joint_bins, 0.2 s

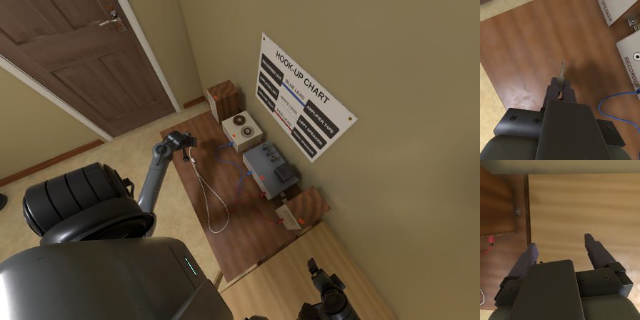R joints -27 -8 7 131 2 -83 -12, 337 -269 140, 34 0 -94, 1 -100 0, 94. L joints -19 3 45 107 -30 -62 35, 304 570 77, 35 33 -88, 69 -72 0, 12. Torso joints 595. Base. Head 49 66. Camera 199 45 865, 27 31 -91, 75 -66 0

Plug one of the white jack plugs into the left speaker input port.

128 128 128 128 128 128 128 255 142 138 139 111 95 135 121 0 128 128 128 128 128 128
